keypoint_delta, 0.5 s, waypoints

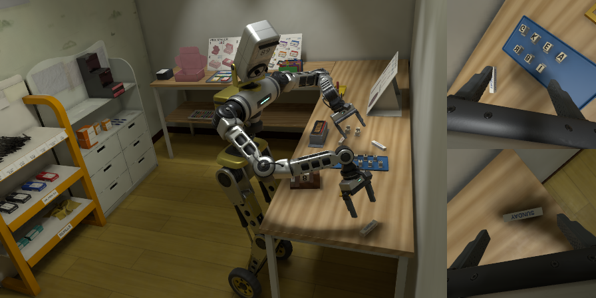R 389 911 1122, 25 92 -30, -76 0 -65, 110. L 504 855 1621, 46 85 -27, -89 45 -12, 90. Base. Camera 1009, -7 47 88, 99 14 0

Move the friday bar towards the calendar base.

R515581482504498495501499499 L500500500 B500500500
